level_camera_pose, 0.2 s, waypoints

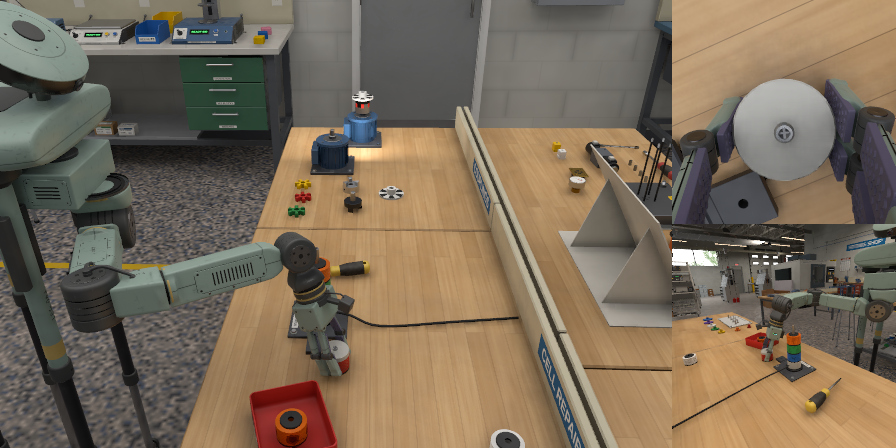R -12 823 908, 31 94 -16, -45 0 -89, 55. Base. Camera 848, -1 49 87, 100 2 0
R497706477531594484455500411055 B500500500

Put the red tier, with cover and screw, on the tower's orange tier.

R497699477531594484455500411049
